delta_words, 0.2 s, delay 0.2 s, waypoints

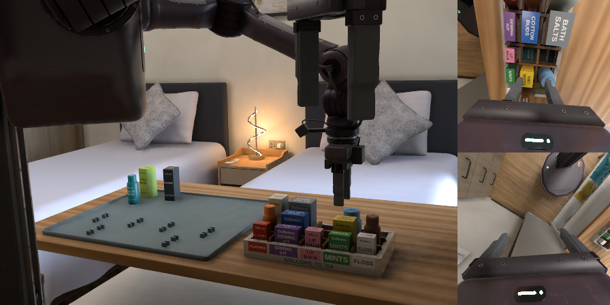R 91 45 471, 0 100 0, -20 0 98, 110. L 233 314 1080, 0 100 1, 44 -1 90, 46. Base. Camera 448, -1 19 98, 100 4 0

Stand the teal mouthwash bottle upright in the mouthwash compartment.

R right 0 tipaway 0 L left 77 away 64 cw 1 B500500500
